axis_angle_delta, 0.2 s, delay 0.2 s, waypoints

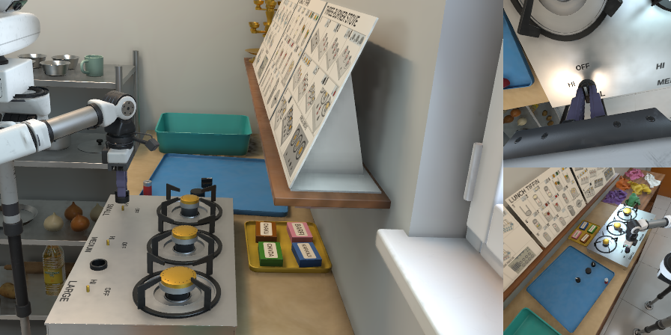R 515 -120 122, 1 0 -100, 1 -100 0, 11. Base. Camera 767 -1458 667, 5 94 -33, 100 -4 5

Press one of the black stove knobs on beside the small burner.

position: 0.1 0.2 -1.9; gripper: 0.0
base: -0.1 0.0 0.0
